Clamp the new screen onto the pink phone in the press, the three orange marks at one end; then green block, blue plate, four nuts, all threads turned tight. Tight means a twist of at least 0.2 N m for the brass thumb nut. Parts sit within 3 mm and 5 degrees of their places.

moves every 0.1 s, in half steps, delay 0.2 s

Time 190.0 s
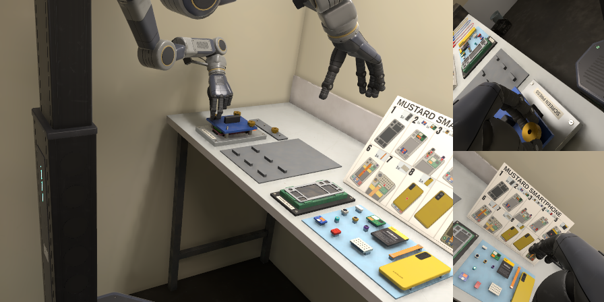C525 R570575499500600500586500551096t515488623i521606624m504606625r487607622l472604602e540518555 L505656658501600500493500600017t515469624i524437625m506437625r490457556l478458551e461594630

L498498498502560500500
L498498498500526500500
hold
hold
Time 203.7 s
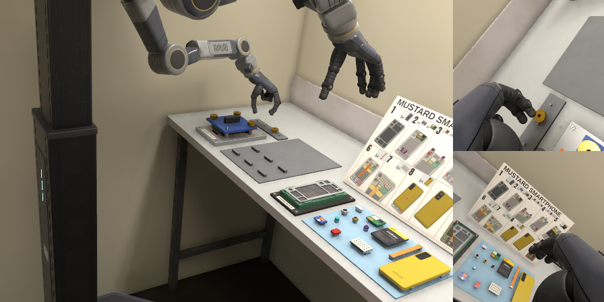C525 R570575498500600500586500551096t515488623i521606624m504606625r487607622l472604602e540518555 L553652665500600498403499474042t516482624i524425625m506425625r490460566l478461559e470596610

L530538501502438500500
L518530500502444500500
L508520499504454500500
L502510498504472500500
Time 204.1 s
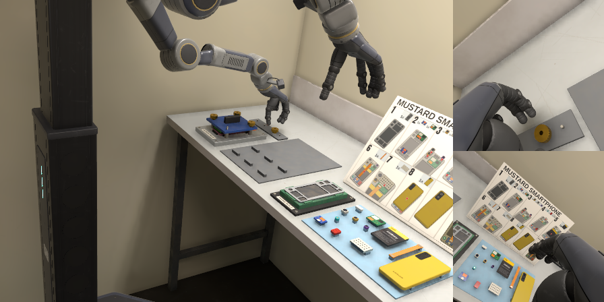C525 R570575498500600500586500551096t515488623i521606624m504606625r487607622l472604602e540518555 L561659665500600498423499436042t516482624i524425625m506425625r490460566l478461559e475593608

hold
L496500498500498500500
hold
Lt499496500i499503500m500503500
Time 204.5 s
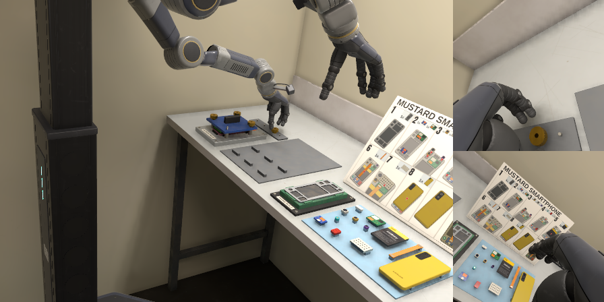C525 R570575498500600500586500551096t515488623i521606624m504606625r487607622l472604602e540518555 L562661665500600500436500423042t516482624i524425625m506425625r490460566l478461559e478591607

L496506500t499488500i499511500m500512500
L494514501i500512500m500512500
L496518500t500492500i500508500m500507500
L498518498t501495499i500502499m500502499
L496510498t501493498i499502499m500503499r500500498l501500498
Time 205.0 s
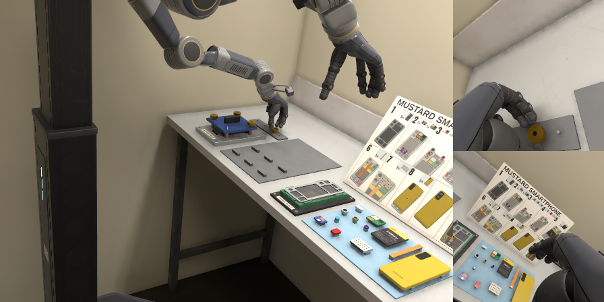C525 R570575498500600500586500551096t515488623i521606624m504606625r487607622l472604602e540518555 L561663665500600500436500423025t515473625i524433625m506434625r490460566l478461559e478591608

L496502500t501492497i499503499m500504498r500500497
Lt500491497i499504499m500505498l501500497
Lt500491498i500505499m500506498r500500497
Lt500490498r500500497l500500498
